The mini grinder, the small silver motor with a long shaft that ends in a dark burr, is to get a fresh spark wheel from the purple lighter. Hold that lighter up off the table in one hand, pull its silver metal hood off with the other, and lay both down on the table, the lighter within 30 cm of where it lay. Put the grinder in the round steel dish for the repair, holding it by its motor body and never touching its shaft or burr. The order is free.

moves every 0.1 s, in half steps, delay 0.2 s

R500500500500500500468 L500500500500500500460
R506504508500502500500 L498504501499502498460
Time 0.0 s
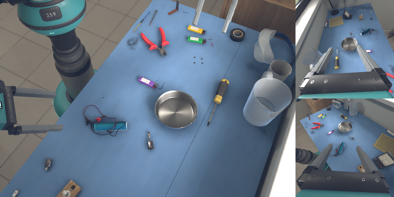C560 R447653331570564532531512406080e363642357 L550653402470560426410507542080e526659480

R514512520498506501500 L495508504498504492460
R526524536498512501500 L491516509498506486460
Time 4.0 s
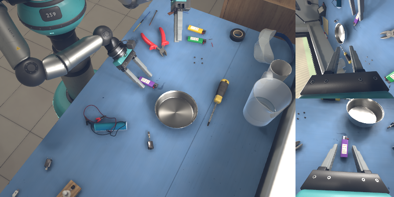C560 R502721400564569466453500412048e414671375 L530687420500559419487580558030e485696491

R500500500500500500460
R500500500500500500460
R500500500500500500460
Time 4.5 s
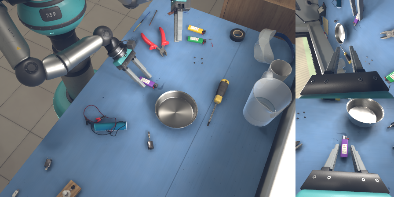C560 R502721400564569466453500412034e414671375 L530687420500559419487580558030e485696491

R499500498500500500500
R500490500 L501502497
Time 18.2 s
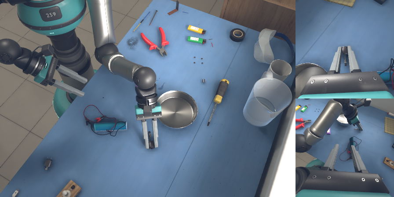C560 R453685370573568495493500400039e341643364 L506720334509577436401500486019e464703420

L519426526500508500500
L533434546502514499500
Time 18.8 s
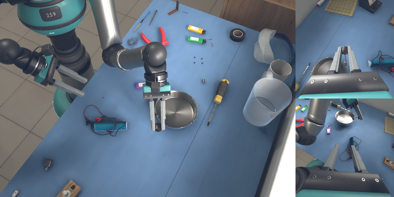C560 R452685370573568495493500400039e341643364 L513701343503577436400500495019e474699416

L543514557500518500500e549506543
L531526543500514500500e540510552
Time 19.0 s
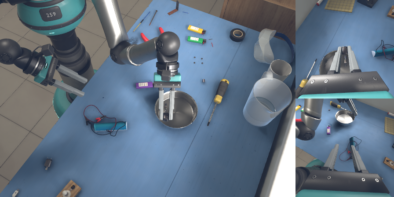C560 R453685370573568495493500400039e341643364 L519700351497576436400500504019e480700419

L518530524502508499500e523510544
L509528509e511508532
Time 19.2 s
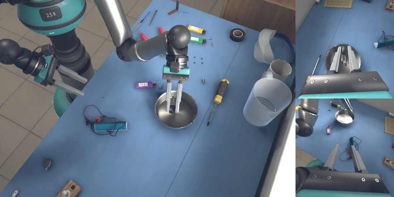C560 R453685370573568495493500400039e341644364 L524701358493576436401500511019e485700424

L502522504e505508524
L501514502e504506518
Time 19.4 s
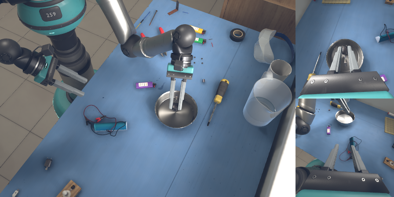C560 R453685370573568495493500400039e341643364 L526704361490577436401500515019e488701429

Le503502510
L499502498
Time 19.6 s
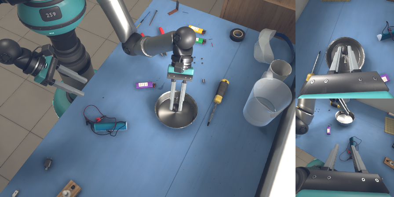C560 R453685370573568495493500400039e341644364 L526707361491577437401500515019e489702431

hold
hold
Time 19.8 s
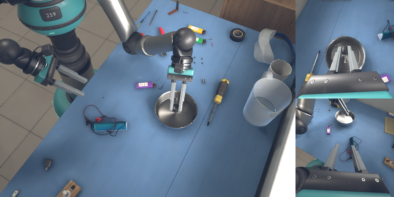C560 R453685370573568495493500400039e341643364 L526707361491577437401500515019e489702433

L502514499
L503526496
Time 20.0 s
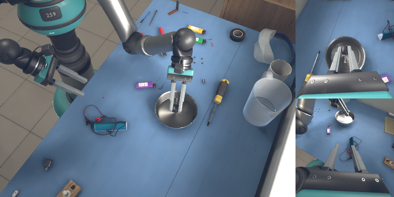C560 R453685370573568495493500400039e341643364 L526708361491577437401500515019e489702433

L505532496
L503530496
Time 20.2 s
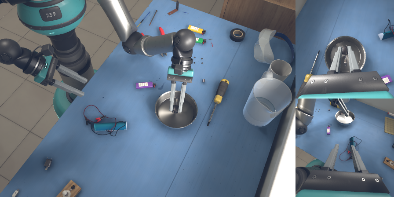C560 R453685370573568495493500400039e341643364 L527710361491577437401500515019e489702433

L502526499
L502522499
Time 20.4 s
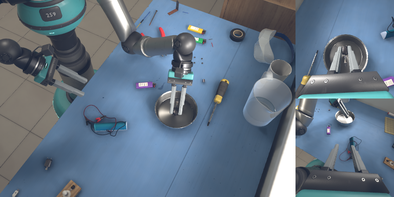C560 R453685370573568495493500400039e341643364 L527713361491577437401500515019e488703434

L502516499
L500510500500500500520
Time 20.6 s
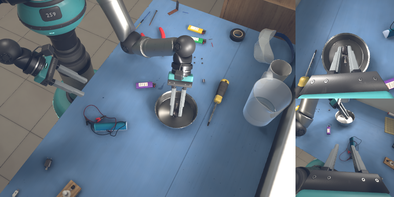C560 R453685370573568495493500400039e341643364 L527716361491577437401500515019e487704434

hold
hold
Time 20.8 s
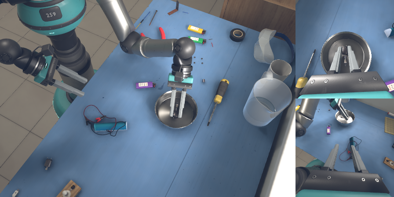C560 R453685370573568495493500400039e341643364 L527717360491577437401500515019e486704435

hold
hold
